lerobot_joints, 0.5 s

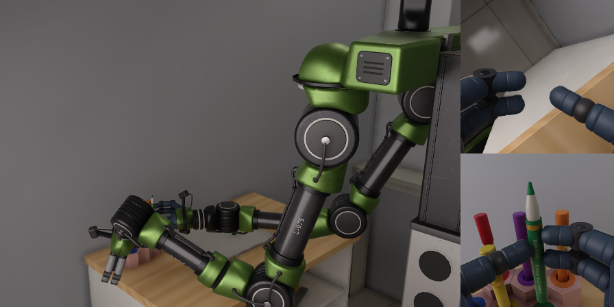R joints -31 20 70 91 -24 -1, 715 160 139, 97 25 0, 25 -97 0, 7, tips 0 -12 129, 12 12 130, -12 11 130. L joints 30 9 111 39 -87 109, 561 415 93, 32 17 -93, 70 -70 11, 19, tips 0 19 130, 12 -18 131, -12 -17 131. Torso joints 597. Base. Camera -430 1055 781, 64 -70 -31, -73 -68 1
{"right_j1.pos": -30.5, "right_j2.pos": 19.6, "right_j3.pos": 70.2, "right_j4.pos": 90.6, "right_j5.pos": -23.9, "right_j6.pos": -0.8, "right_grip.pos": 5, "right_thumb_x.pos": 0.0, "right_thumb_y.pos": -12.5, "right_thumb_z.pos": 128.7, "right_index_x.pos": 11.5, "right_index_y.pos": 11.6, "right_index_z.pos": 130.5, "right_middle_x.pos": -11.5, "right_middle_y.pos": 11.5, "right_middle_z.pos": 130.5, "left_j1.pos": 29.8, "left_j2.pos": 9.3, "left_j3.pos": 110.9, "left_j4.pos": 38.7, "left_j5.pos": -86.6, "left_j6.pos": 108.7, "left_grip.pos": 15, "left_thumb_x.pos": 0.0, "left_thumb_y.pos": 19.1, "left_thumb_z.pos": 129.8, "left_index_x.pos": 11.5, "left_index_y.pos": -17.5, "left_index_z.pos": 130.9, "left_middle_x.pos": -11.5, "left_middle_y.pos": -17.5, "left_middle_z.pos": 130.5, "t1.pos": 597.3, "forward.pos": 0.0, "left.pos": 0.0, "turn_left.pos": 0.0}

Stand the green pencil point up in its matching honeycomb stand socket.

{"right_j1.pos": -30.6, "right_j2.pos": 20.7, "right_j3.pos": 62.8, "right_j4.pos": 104.7, "right_j5.pos": -24.6, "right_j6.pos": -16.2, "right_grip.pos": 0, "right_thumb_x.pos": 0.0, "right_thumb_y.pos": -9.9, "right_thumb_z.pos": 127.6, "right_index_x.pos": 11.5, "right_index_y.pos": 9.3, "right_index_z.pos": 129.5, "right_middle_x.pos": -11.5, "right_middle_y.pos": 9.2, "right_middle_z.pos": 129.5, "left_j1.pos": 29.8, "left_j2.pos": 9.3, "left_j3.pos": 110.9, "left_j4.pos": 38.7, "left_j5.pos": -86.6, "left_j6.pos": 108.7, "left_grip.pos": 15, "left_thumb_x.pos": 0.0, "left_thumb_y.pos": 19.3, "left_thumb_z.pos": 130.5, "left_index_x.pos": 11.5, "left_index_y.pos": -17.3, "left_index_z.pos": 130.7, "left_middle_x.pos": -11.5, "left_middle_y.pos": -17.8, "left_middle_z.pos": 130.4, "t1.pos": 597.3, "forward.pos": 0.0, "left.pos": 0.2, "turn_left.pos": 0.0}
